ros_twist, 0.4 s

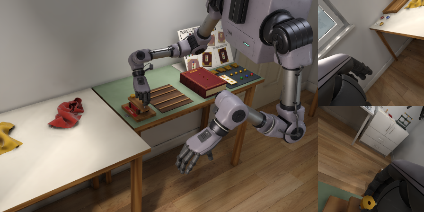R 334 -362 98, 0 0 -100, -1 100 0, 19, tips 15 28 124, 22 63 125, 5 61 125, -12 43 56, -28 40 51. L 370 291 272, 0 0 -100, -100 0 0, 96, tips 15 12 123, 26 -105 124, 5 -106 125, -16 -106 122, -40 -102 103. Base. Camera 796 1020 1039, -30 -78 -55, -94 34 4

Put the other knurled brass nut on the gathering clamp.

right_twist: {linear: {x: -0.001, y: 0.004, z: -0.022}, angular: {x: 0.00, y: 0.00, z: 0.00}}
right_gripper: {position: 0.004}
right_thumb: {thumb_x: 0.000, thumb_y: 0.000, thumb_z: 0.000}
right_index: {index_x: 0.000, index_y: 0.000, index_z: 0.000}
right_middle: {middle_x: 0.000, middle_y: 0.000, middle_z: 0.000}
right_ring: {ring_x: 0.000, ring_y: 0.000, ring_z: 0.000}
right_little: {little_x: 0.000, little_y: 0.000, little_z: 0.000}
left_twist: {linear: {x: 0.000, y: 0.000, z: 0.000}, angular: {x: 0.00, y: 0.00, z: 0.00}}
left_gripper: {position: 0.096}
left_thumb: {thumb_x: 0.000, thumb_y: 0.000, thumb_z: 0.000}
left_index: {index_x: 0.000, index_y: 0.000, index_z: 0.000}
left_middle: {middle_x: 0.000, middle_y: 0.000, middle_z: 0.000}
left_ring: {ring_x: 0.000, ring_y: 0.000, ring_z: 0.000}
left_little: {little_x: 0.000, little_y: 0.000, little_z: 0.000}
cmd_vel: {linear: {x: 0.000, y: 0.000}, angular: {z: 0.000}}
